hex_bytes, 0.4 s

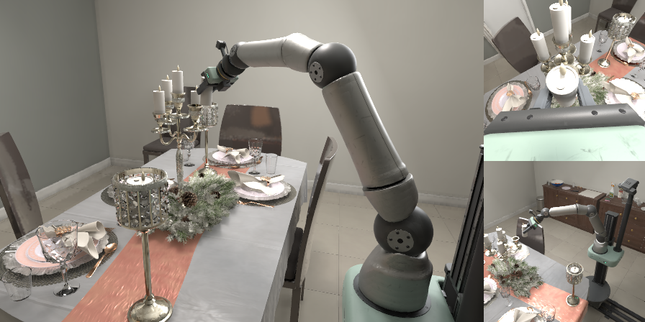R -122 145 1218, -56 55 62, 74 0 67, 40. Base. Camera 680, 1 31 95, 100 -2 0

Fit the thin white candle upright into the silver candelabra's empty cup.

A0084EA8D7BF7FF812BAE800800800
